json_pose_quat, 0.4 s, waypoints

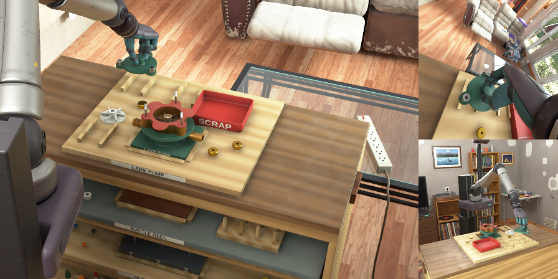R 748 -120 116, 6 -3 -100, 89 -46 7, 18, tips 15 29 124, 23 62 125, 7 62 125, -10 43 56, -22 41 51. Camera -941 -430 1107, 80 5 -60, 9 -100 3
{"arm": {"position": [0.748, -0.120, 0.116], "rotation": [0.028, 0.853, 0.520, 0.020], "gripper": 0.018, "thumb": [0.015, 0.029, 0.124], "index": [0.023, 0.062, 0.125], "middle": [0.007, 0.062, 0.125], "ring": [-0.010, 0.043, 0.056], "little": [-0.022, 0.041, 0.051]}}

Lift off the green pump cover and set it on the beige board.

{"arm": {"position": [0.757, -0.115, 0.057], "rotation": [0.030, 0.853, 0.521, 0.022], "gripper": 0.002, "thumb": [0.017, 0.052, 0.117], "index": [0.022, 0.050, 0.121], "middle": [0.006, 0.050, 0.120], "ring": [-0.010, 0.044, 0.055], "little": [-0.021, 0.041, 0.051]}}
